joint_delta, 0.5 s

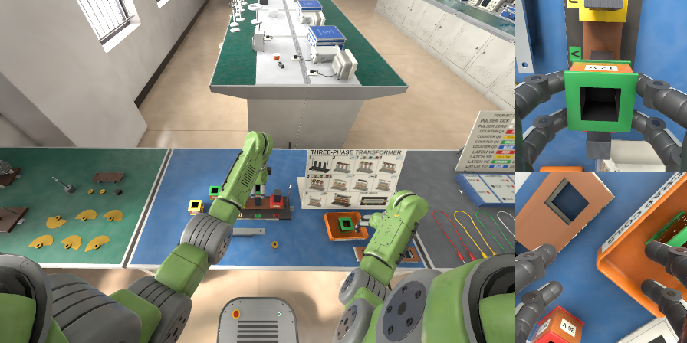R joints 41 -3 30 75 135 126 48, 389 -461 891, 0 0 -100, 68 73 0, 72, tips 18 -44 147, 18 44 147, -18 44 147, -18 -44 147. L joints -23 12 51 40 134 130 -24, 546 -3 993, -1 0 -100, 100 0 -1, 45, tips 18 30 146, 18 -31 146, -18 -31 146, -18 30 146. Torso joints 836. Base. Head 0 52. Camera 109 -2 1676, 61 0 -79, 0 -100 0

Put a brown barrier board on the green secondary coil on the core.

R576518472510504496694499t500500500i500501500m500500500r500500500 L500500501500499501499485t500479493i500530490m500530490r500471491 B500500500
